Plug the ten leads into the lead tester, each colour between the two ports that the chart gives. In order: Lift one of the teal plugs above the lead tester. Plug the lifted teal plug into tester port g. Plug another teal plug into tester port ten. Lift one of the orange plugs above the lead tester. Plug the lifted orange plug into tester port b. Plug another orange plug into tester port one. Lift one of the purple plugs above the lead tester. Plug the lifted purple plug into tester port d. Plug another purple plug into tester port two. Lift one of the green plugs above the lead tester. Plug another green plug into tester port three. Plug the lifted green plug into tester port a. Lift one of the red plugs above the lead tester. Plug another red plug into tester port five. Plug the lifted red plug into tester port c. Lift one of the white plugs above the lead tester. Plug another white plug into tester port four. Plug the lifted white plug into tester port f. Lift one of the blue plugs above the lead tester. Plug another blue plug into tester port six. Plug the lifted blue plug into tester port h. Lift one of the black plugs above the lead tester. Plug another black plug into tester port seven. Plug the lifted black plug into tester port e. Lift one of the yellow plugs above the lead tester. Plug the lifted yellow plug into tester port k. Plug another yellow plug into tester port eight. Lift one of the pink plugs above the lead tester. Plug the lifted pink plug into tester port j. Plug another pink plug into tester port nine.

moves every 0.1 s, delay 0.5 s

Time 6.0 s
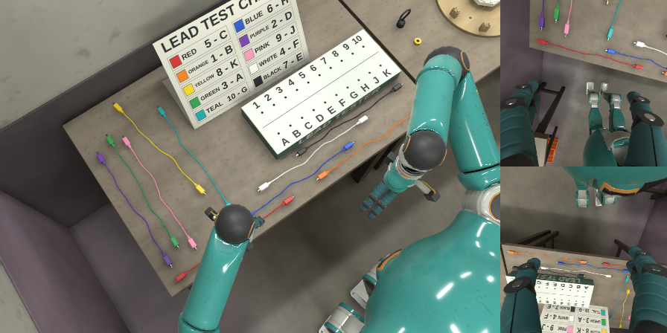C572 R577762327500600500432500427126t500425646i512574647m488574647e605737388 L492780297500600500568500573126t500575645i512426647m488426647e475755232

hold
R500497500 L500497500
R501491499e499493499 L500490500e501490499
R501482499501500501500e500485497 L501481499501500501500e503481498
R501475499e501480496 L501474499e504478499
R501476499e502480496 L501475499e504480501
R500477499e504477496 L500475500e505477499
R500478500e507478497 L500478500e505476498
R501479500e507479496 L500479500e505478498
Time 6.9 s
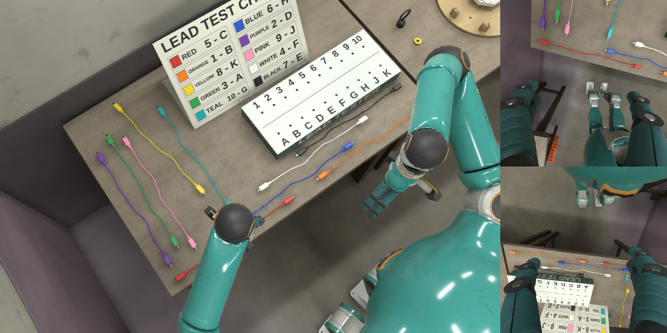C572 R577761327500600500432500427126t500425646i512574647m488574647e605736388 L492778297500600500568500573126t500575645i512426647m488426647e475753233

R501482500501500501500e507481496 L501481500500500501500e505482498
R500483500e506483496 L500483500e505483498
R500485500500500500500e507485496 L500486500500500500500e505485497
R499486501e509485496 L500486500e507485498
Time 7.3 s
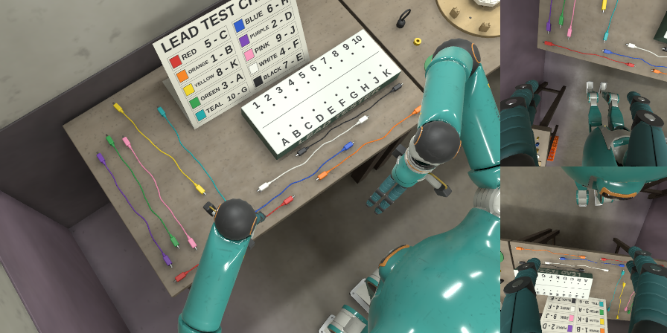C572 R577749327499600501432500427126t500425646i512574647m488574647e606726386 L493765296499600501568500573126t500575645i512426647m488426647e477743232

R498490501499500499500e512486496 L499491501500500499500e508484496
R498497502499500499500e508495498 L498500502499500499500e506491497
R498502502499500499500 Le502500500
R499502501 L499504501
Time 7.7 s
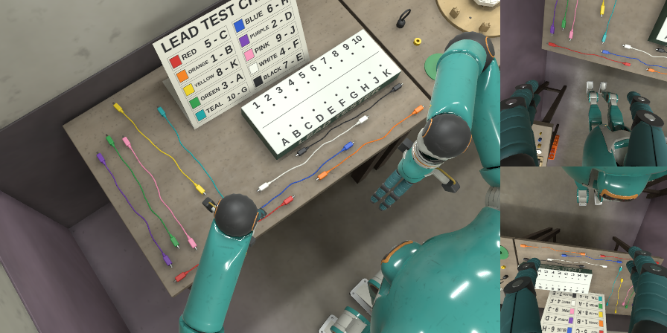C572 R578740326498600502432500427126t500425646i512574647m488574647e609718384 L493757296498600501568500573126t500575645i512426647m488426647e479734232

hold
hold
L501498499500500500500
B506502495
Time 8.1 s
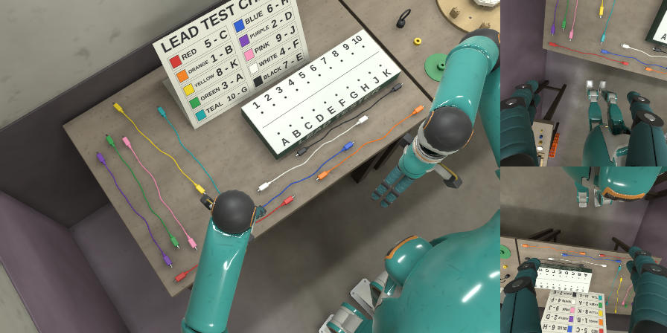C572 R577737327500600500432500427126t500425646i512574647m488574647e613712383 L493755297500600500568500573126t500575645i512426647m488426647e482728230

L500499500 B519506485
B534511474
B545515466
B551517461
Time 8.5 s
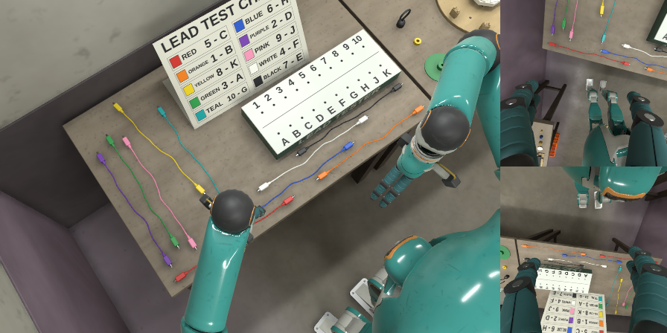C572 R577738327500600500432500427126t500425646i512574647m488574647e613713383 L492755297500600500568500573126t500575645i512426647m488426647e482729231

B552517460
B547515464
B536511472
B522507483
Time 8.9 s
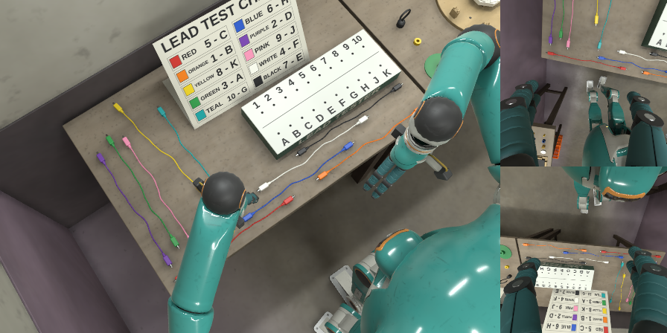C572 R572737333499600500428500431126t500425646i512574647m488574647e611713386 L486754307500600500572500569126t500575645i512426647m488426647e474729239

hold
hold
R503499497
hold
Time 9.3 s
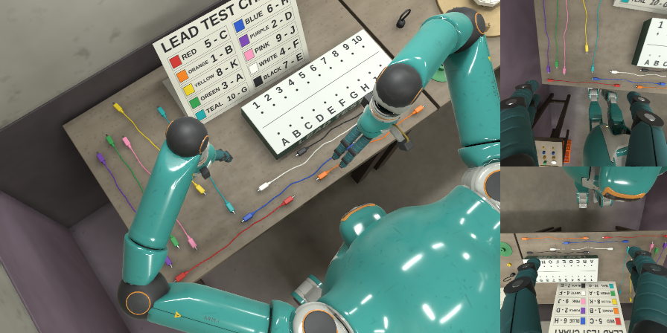C572 R560738346500600500421500438126t500425646i512574647m488574647e605713395 L472755329500600500579500562126t500575645i512426647m488426647e452729266

hold
hold
hold
hold
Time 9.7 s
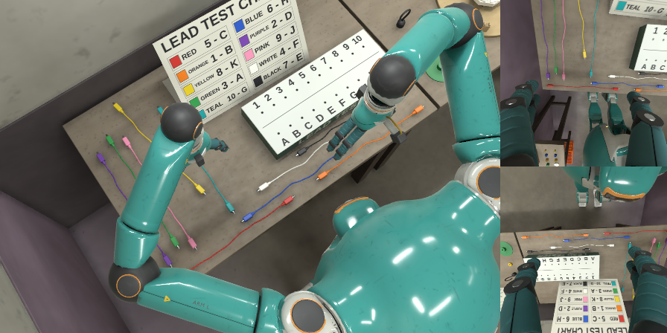C572 R558737350500600500419500441126t500425646i512574647m488574647e604713398 L470754336500600500580500559126t500575645i512426647m488426647e446729273

hold
hold
hold
L501500500500500499500
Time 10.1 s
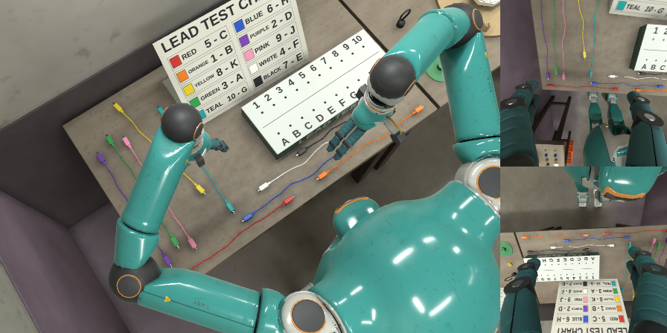C572 R558738350500600500419500441126t500425646i512574647m488574647e604713398 L469755336500600500580500559126t500575645i512426647m488426647e447729273

L504501501501500498500
L507503502501501496500e499500498
L511504503502501493500e499500497
L514504504502501491500e499501496
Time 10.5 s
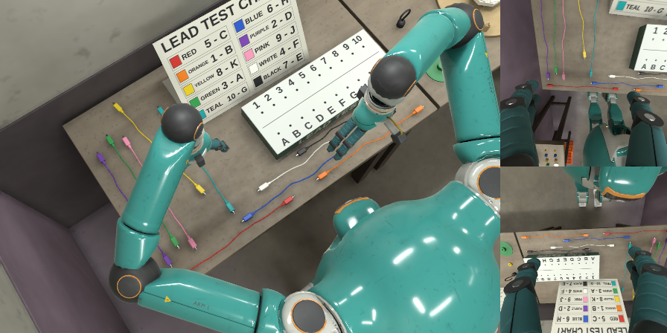C572 R558738350500600500419500441126t500425646i512574647m488574647e604713398 L469755336500600500580500559126t500575645i512426647m488426647e447729273

L518503505503501489500e499500496
L521504505504501487500e499501494
L524504506504500484500e498502493
L527500507504499482500e498501493
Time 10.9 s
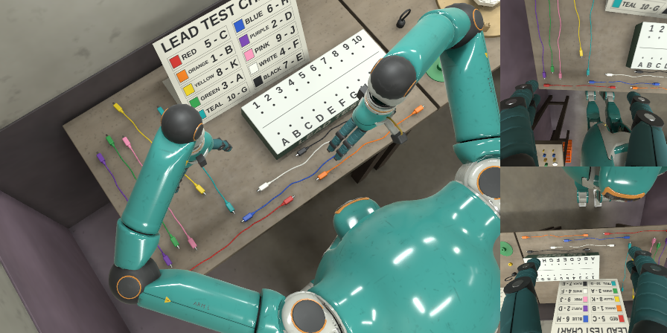C572 R558738350500600500419500441126t500425646i512574647m488574647e604713398 L471755336503600501581497559126t500575645i512426647m488426647e446729272

L529500507504498480500e498503493
L531494508505497478500e498502491
L531491509505495476500e498502490
L530488511504493474500e498503490
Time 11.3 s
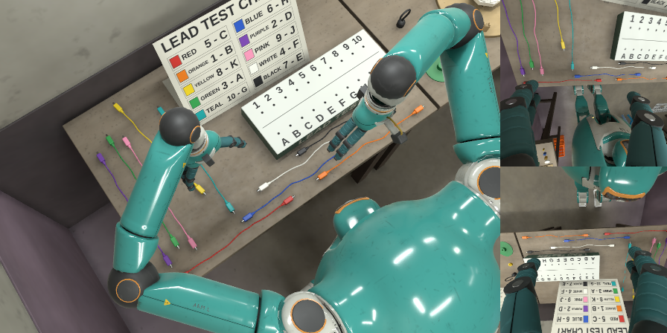C572 R558737350500600500419500441126t500425646i512574647m488574647e604713398 L480757339522597506579479557126t500575645i512426647m488426647e446730271

L528482514504491472500e498502489
L523478516504488471500e498502488
L517475519503485470500e497503487
L509471522502482470500e498502487
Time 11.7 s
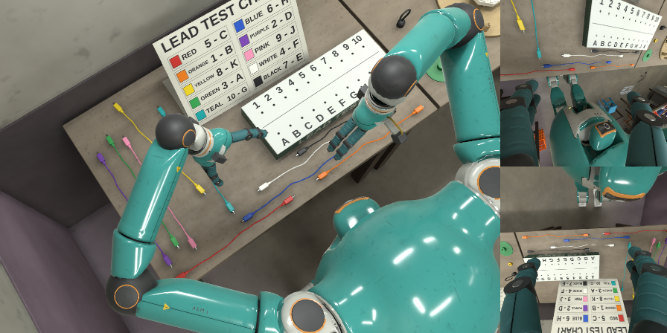C572 R558737350500600500419500441126t500425646i512574647m488574647e604713398 L494756343550586514566452557126t500575645i512426647m488426647e445730267

L500472526500480470500e498503488
L490472529499477469500e499502487
L478478532497474469500e499504486
L466482532495471470500e499502485
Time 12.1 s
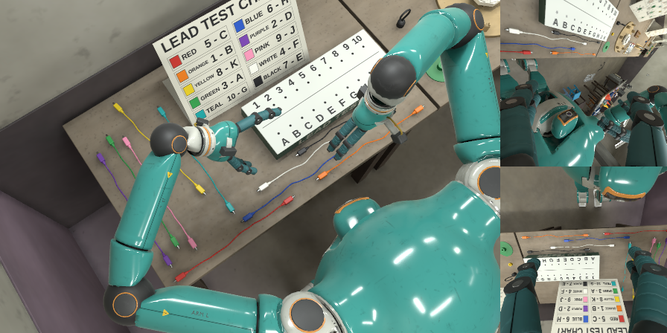C572 R558738350500600500419500441126t500425646i512574647m488574647e604713398 L506747350577558528532428561126t500575645i512426647m488426647e445731263

L455492531492469471500e499502485
L445503529489468472500e499502486
L437512525487466472500e500500486
L432527519484465471500e500502487
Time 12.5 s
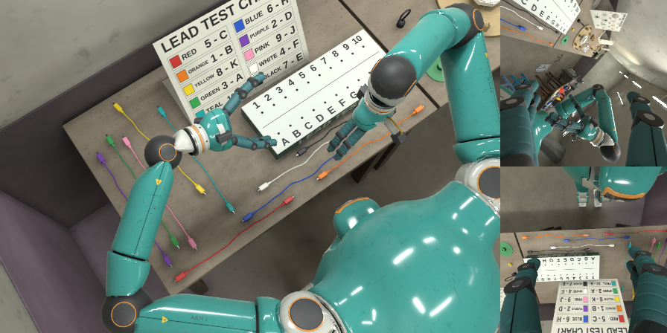C572 R558737350500600500419500441126t500425646i512574647m488574647e604713398 L504734362581521554477426563126t500575645i512426647m488426647e444732258

L432533512482466472500
L436534509482467475500
L443529507483469478500e500500503
L453526504483472480500e500500508
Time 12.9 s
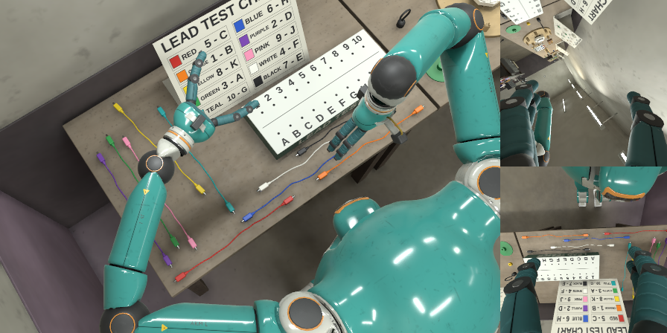C572 R558737350500600500419500441126t500425646i512574647m488574647e604713398 L482731376552500585424455547126t500575645i512426647m488426647e444732252

L462529499481475481500e500499510
L471533492479478482500e500498510
L480536486478481483500e500498509
L487536482477484485500e500498509
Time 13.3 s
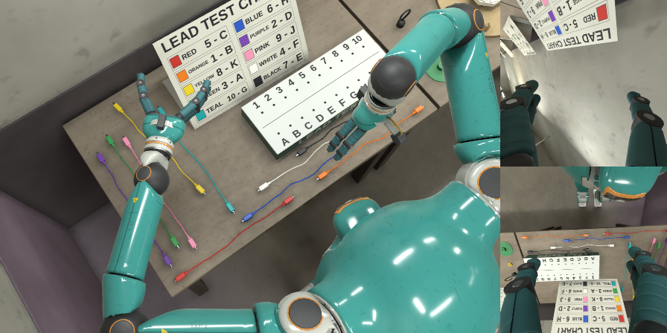C572 R558737350500600500419500441126t500425646i512574647m488574647e604713398 L452745381506512599400499507126t500575645i512426647m488426647e444732248

L489534478476486488500e501497509
L489533474476488491500
L489528473477491493500
L491528472478492494500
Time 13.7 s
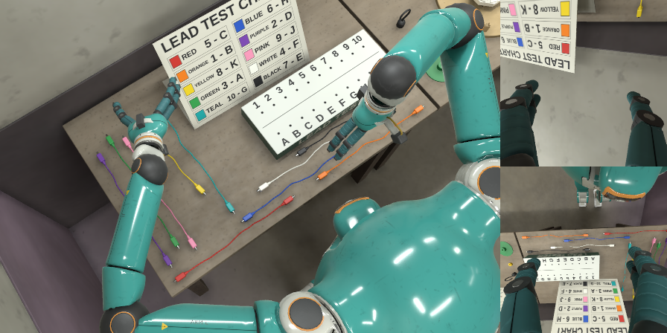C572 R558738350500600500419500441126t500425646i512574647m488574647e604713398 L436760378480542589408523468126t500575645i512426647m488426647e444732252

L494521472480493495500
L497516473481495495500
L500513474482496495500
L502510477485497495500
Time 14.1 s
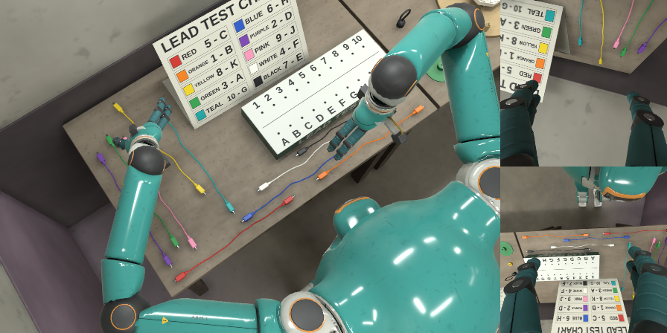C572 R558737350500600500419500441126t500425646i512574647m488574647e604713398 L432775368475572564421523443126t500575645i512426647m488426647e444731255

L502507481487498495500
L502505483489499496500
L502504486491499497500
L502502489493499497500
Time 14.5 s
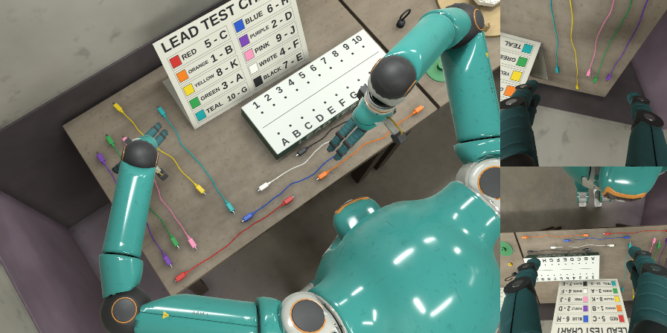C572 R558737350500600500419500441126t500425646i512574647m488574647e604713398 L430784355477590538428511431126t500575645i512426647m488426647e444730258

L502501493495499498500
hold
hold
R499502500500502500500 L500500500i500501500m500501500
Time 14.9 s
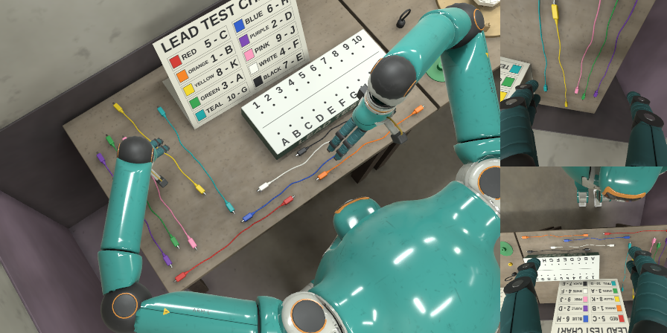C572 R558737350500600500419500441126t500425646i512574647m488574647e604713398 L431787346483596520430503428126t500575645i512426647m488426647e444729259

R497504499500505500500t500503500i500498500m500498500e503495499 Lt500498500
R493508498501509500500t500505502i500496501m500496501e504489497 Lt500495502i500504501m500504501
R489511497501512500500t500503500i500497500m500497500e503486496 Lt500497500i500503500m500503500
R487515496501516500500t500503501i500498501m500498501e503483494 Lt500496501i500503501m500503501
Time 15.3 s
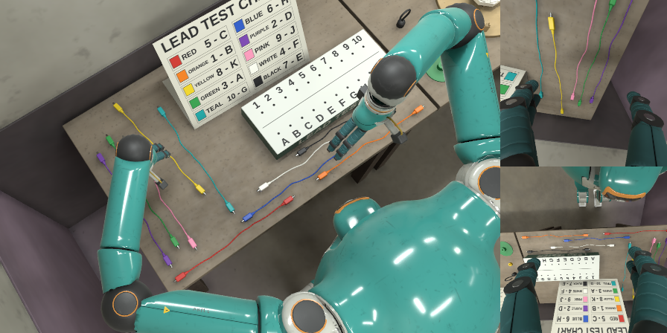C572 R558737350500600500419500441126t500425646i512574647m488574647e604713398 L432788343485598514431500427126t500575645i512426647m488426647e444729260

R486517496501518500500t500510502i500492502m500492502e498487495 Lt500489503i500508503m500508503
R486516496502519500500t500503499i500497499m500497499e492492495 Lt500498500i500501500m500501500
R486519496501519500500 Lt500496501i500504501m500504501
R486515495501519501500t500499498i500500498m500500498 Lt500504497i500498498m500498498
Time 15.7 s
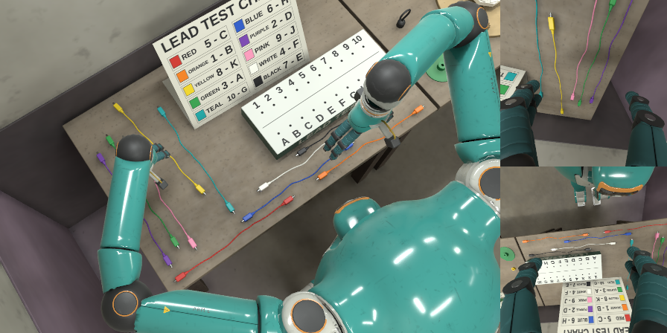C572 R556740349500600501414501449125t500428646i512571647m488571647e605711397 L432788343485598514431500427126t500572646i512428647m488428647e444729260

R486518496501519500500t500502499i500497499m500497499 Lt500500498i500501498m500501498
R486516497502519500500t500503500i500495500m500495500 Lt500499498
R485516497501519500500t500504500i500495500m500495500 Lt500496499i500503499m500503499
R486516496501519500500t500503500i500495500m500495500 Lt500496500i500504500m500504500
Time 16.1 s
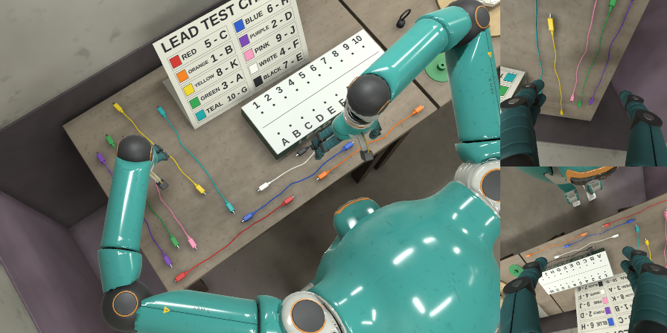C572 R550747347501600503403502474113t500435647i512565648m488565648e603706395 L432788343485598514431500427116t500566648i512433648m488433648e444730260

R487516496501518500500t500507500i500495500m500495500 Lt500497500i500505500m500505500
R487516496502518500500t500502500i500495500m500495500 Lt500497500i500505500m500505500
R486516496502519500500t500505500i500495500m500495500 Li500505500m500505500
R485516496502519500500t500504500i500495500m500495500 Lt500498500i500505500m500505500
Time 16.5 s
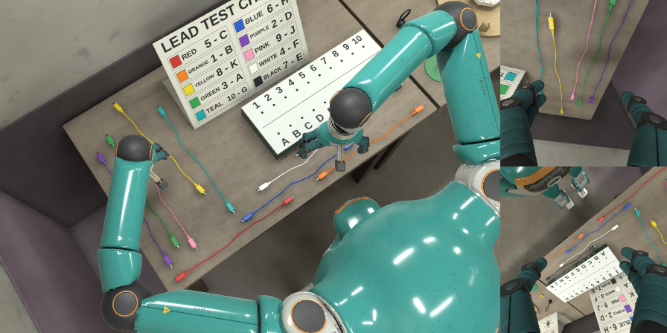C572 R544754346502600504400502499110t500436646i512563647m488563647e597706394 L432788343485598514431500427115t500566646i512435647m488435647e444729260

R486517496501519500500t500506500i500495500m500495500 Lt500498500i500505500m500505500
R486517496501519501500t500507500i500495500m500495500 Lt500497500i500505500m500505500
R486516497501519500500i500494500m500494500e486501494 Lt500493500i500505500m500505500
R485516496501518500500t500506500i500494500m500494500 Lt500497500i500504500m500504500
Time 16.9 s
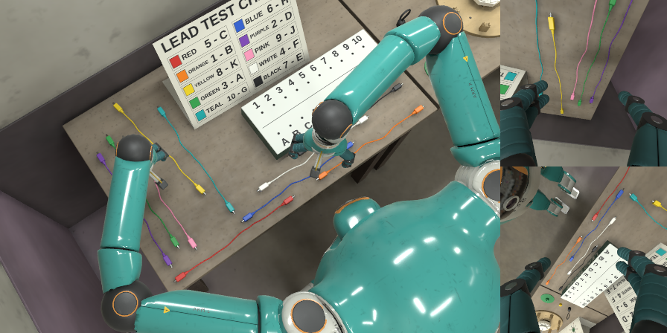C572 R539761344504600505404503527099t500441646i512557646m488557646e591707392 L432788343485598514431500427105t500562646i512440647m488440647e444729260

R484517496501518500500t500502500 Lt500493500i500505500m500505500
R484517496502519500500t500511500i500489500m500489500 Lt500498500i500504500m500504500
R485518497501519500500t500503499i500495500m500495500 Lt500497500i500505500m500505500
R484517497500519500500 Lt500498500i500504500m500504500
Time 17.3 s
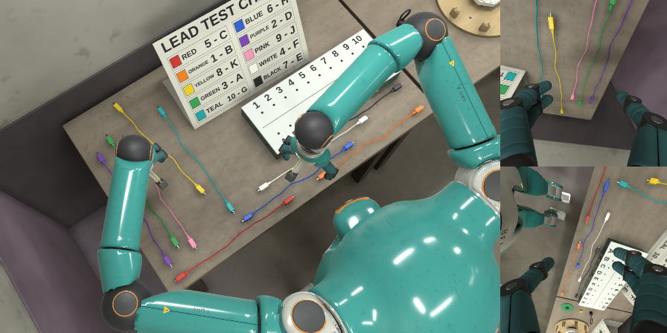C572 R532769342506600506418502557085t500448646i512551646m488551646e584709389 L432788343485598514431500427095t500558646i512446647m488446647e444729260

R483517498500519499500t500500499i500498500m500498500 Lt500496500i500505500m500505500
R483517498501519499500t500503500 Lt500496500
R484517498501519499500t500510500i500493500m500493500 Lt500496500i500505500m500505500
R484517498500519499500t500505500i500497500m500497500 Lt500496500
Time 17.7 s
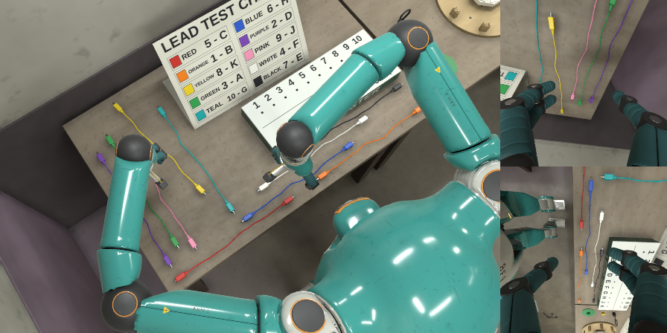C572 R526776341509599506434501575074t500453646i512544646m488544646e577710386 L432787343485598515431500427085t500552646i512451646m488451646e444729260

R483517498500518499500t500507500i500495500m500495500 Lt500493500i500505500m500505500
R482517498500518499500t500502500i500499500m500499500 Lt500496500i500504500m500504500
R482518499500519499500t500506500i500495500m500495500e488509491 Lt500489499i500510499m500510499
R483517499500519500500t500502500i500498500m500498500 Lt500495500i500504500m500504500
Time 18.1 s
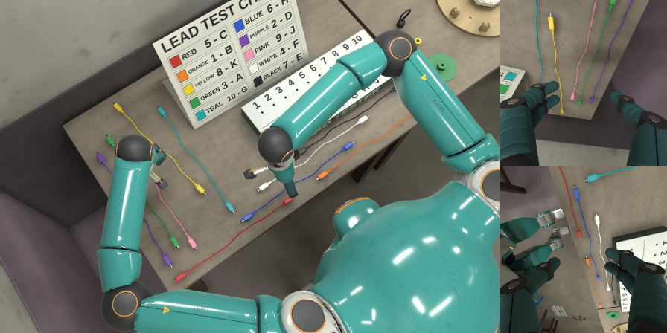C572 R518784339512599504462501592065t500457645i512540646m488539646e570714383 L432788343485598514431500427076t500549646i512456646m488456646e444729260

R483516499500519500500t500506499i500495499m500495499 Lt500495500i500504500m500504500
R483517498499519499500t500501500i500498500m500498500 Lt500498500
R483518498500519499500t500505500i500496500m500496500 Lt500492499i500506500m500506500
R483517498500519499500t500501501i500498501m500498501 Lt500498500i500500501m500500501
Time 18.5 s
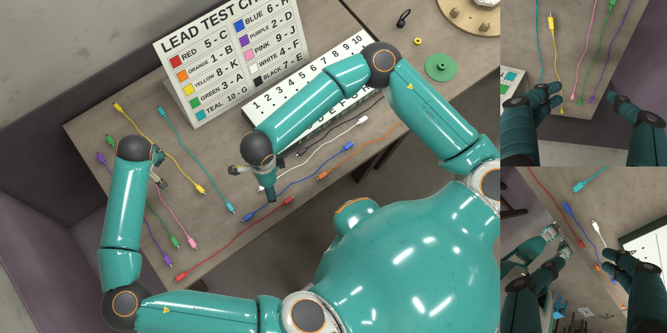C572 R510792338515599500489502599054t500464645i512535646m488535646e564719379 L432788343485598514431500427065t500543646i512461646m488461646e444729260

R482516498500518499500t500505500i500496500m500496500 Lt500492499i500506499m500506499
R482516499500518499500t500501500 Lt500498500i500503500m500503500
R482517498500519499500t500505499i500495499m500495499 Lt500495499i500505499m500505499
R482517498500519499500t500502500i500497500m500497500 Lt500488497i500510498m500510498
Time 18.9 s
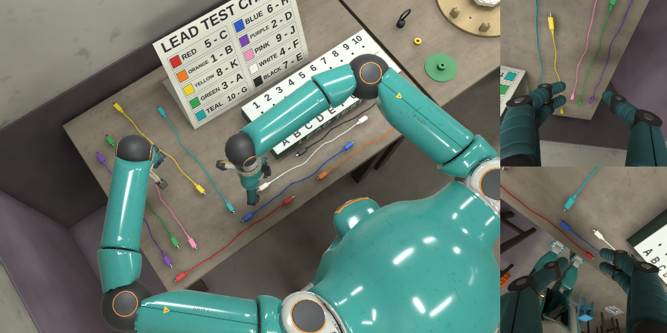C572 R503799338516599495519502598046t500468645i512531646m488531646e559724375 L432788343485598514431500427053t500536645i512466646m488466646e444729260

R483518498500519499500t500505499i500497499m500497499e490512486 Lt500497501i500504501m500504501
R483518498500519499500t500501501i500498501m500498501 Lt500498502i500502501m500502501
R483517498500518499500t500504500i500497500m500497500 Lt500499500i500502500m500502500
R485515499500516500500t500510497i500491498m500491498 Lt500499500i500502500m500502500
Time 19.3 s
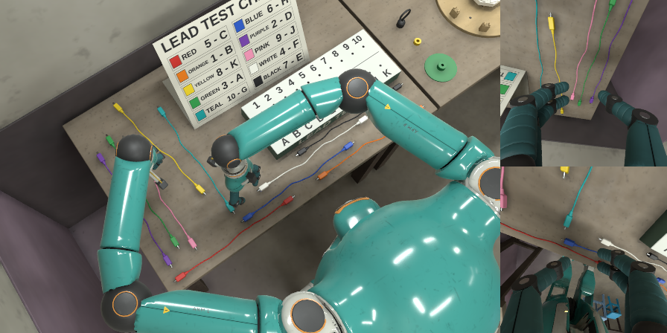C572 R495806337516598490545502589039t500472645i512528646m488528646e554730370 L432788343485598514431500427042t500530645i512471646m488471646e444729260

R488511500500513500500t500501500i500498500m500498500 Lt500496499i500503499m500503499
R492507500500508500500t500503500i500497500m500497500 Lt500500501i500501501m500501501
R496504499500504500500t500495502i500503501m500503501 Lt500497500i500503500m500503500
R498502500501502500500t500497501 Lt500502501i500499501m500499501
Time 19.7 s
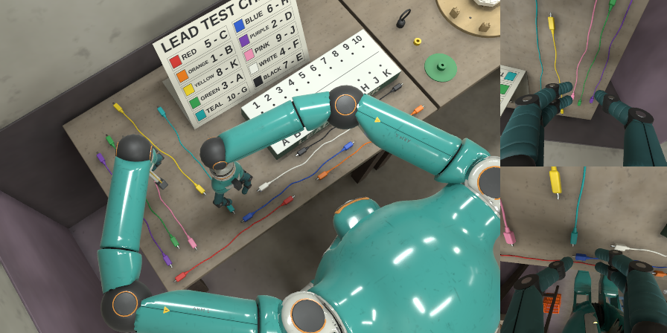C572 R487814335515598486569500573032t500476645i512524646m488524646e549737364 L432788343485598514431500427032t500525645i512476646m488476646e444729260

Lt500501500i500499500m500499500
R500500500500500500500
hold
R500501500
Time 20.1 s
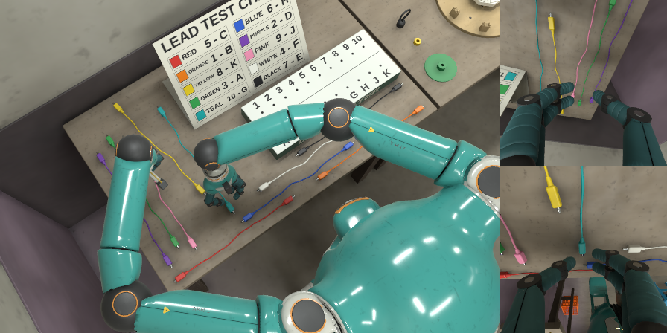C572 R483818335513598483580500560023t500480644i512520646m488520646e547742359 L432788343485598514431500427027t500522645i512478646m488478646e444729260

R500503500
R501507499
R502515498t500503499i500498500m500498500
R501522497500501500500t500499500i500501500m500501500
R501524498t500503500i500498500m500498500
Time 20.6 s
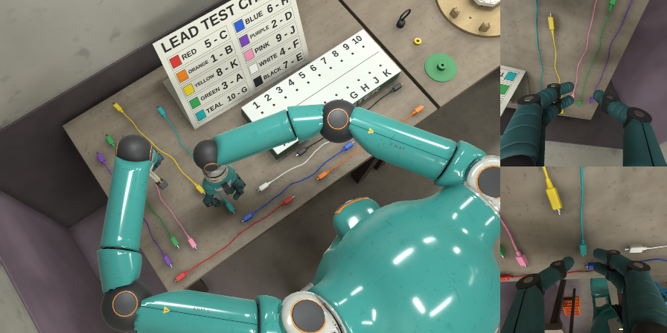C572 R483819335513598483580500559028t500477645i512522646m488522646e546742358 L432788343485598514431500427028t500523645i512478646m488478646e444729260

R501520499t500499500i500501500m500501500
R501514499t500503500i500498500m500498500
R500508499t500499500i500500501m500500501
R500504499
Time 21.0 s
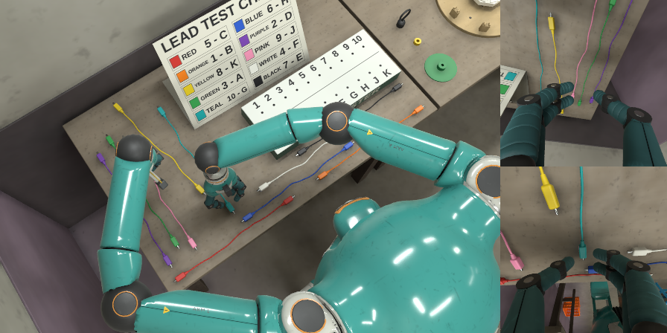C572 R483823334513598483580500559026t500478645i512521646m488521646e546745358 L432788343485598514431500427028t500523645i512478646m488478646e444729260

hold
hold
R500502499502500503500t500501500i500499500m500497499
R500501499505500505500t500506498i500496499m500494498e502489508
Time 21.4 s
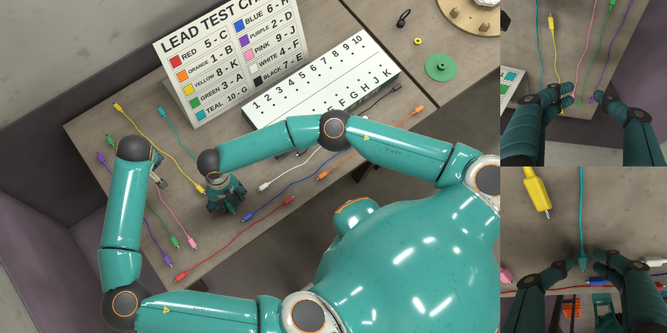C572 R483831334513598483581500559025t500479645i512521646m488521646e546750356 L432788343485598514431500427028t500523645i512478646m488478646e444729260

Rt500512496i500490497m500489496e501491505
R499501500501501501500t500518493i500485495m500485495
Rt500516493i500486495m500487495
Rt500509497i500493498m500491497
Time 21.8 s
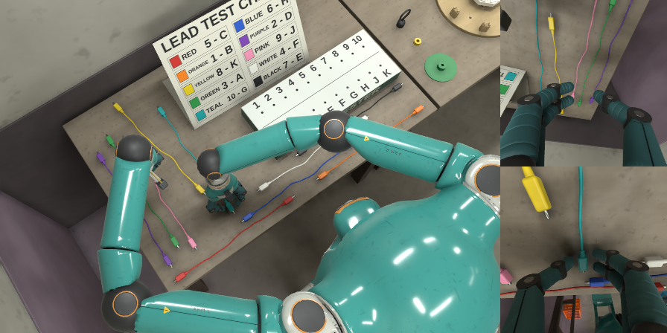C572 R483831334512598484581500559026t500478645i512521646m488521647e546751355 L432788343485598514431500427028t500523645i512478646m488478646e444729260

Rt500506498i500495499m500492498
Rt500511496i500491497m500488496
Rt500513495i500490497
Rt500514494i500489496m500487495
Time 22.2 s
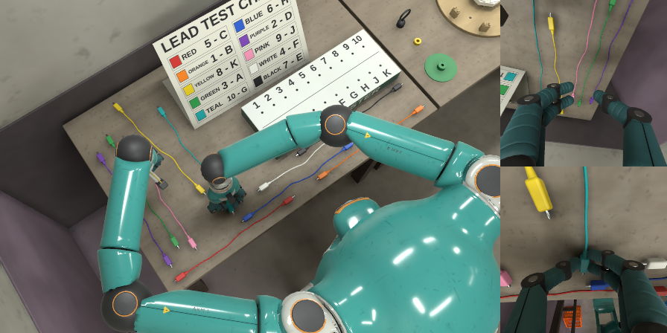C572 R483832334508599488582500558008t500488642i512513644m488513644e547748358 L432788343485598514431500427028t500523645i512478646m488478646e444729260

Rt500515494i500489496
Rm500486495
Ri500488496
hold
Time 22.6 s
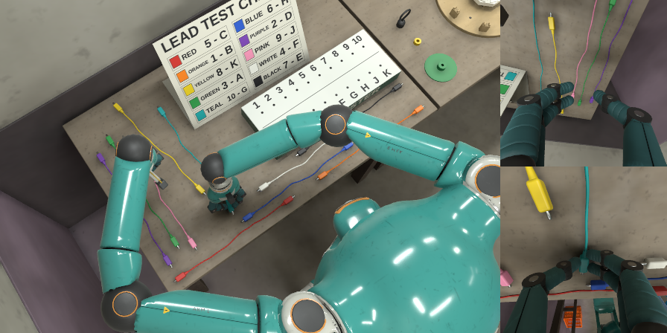C572 R483831334508599488582500558007t500488642i512512644m488513645e547748358 L432787343485598515431500427028t500523645i512478646m488478646e444729260

R501499500
R501496500t500516492i500487495m500485494
R501491499
R502485498500499500500
R506482498
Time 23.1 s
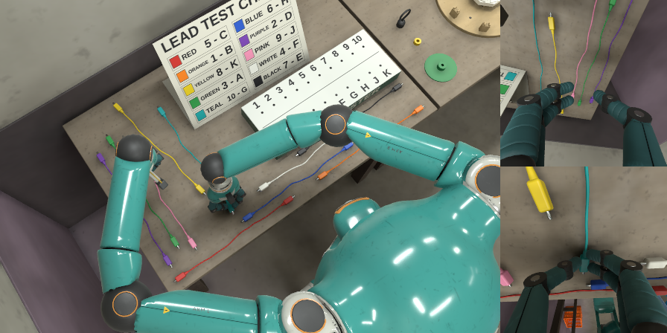C572 R483831334508599488582500558007t500489643i512512645m488513646e547747358 L432788343485598514431500427028t500523645i512478646m488478646e444729260

R512484497501498501500
R518487498501496501500
R524491498501495501500
R528493497501495501500
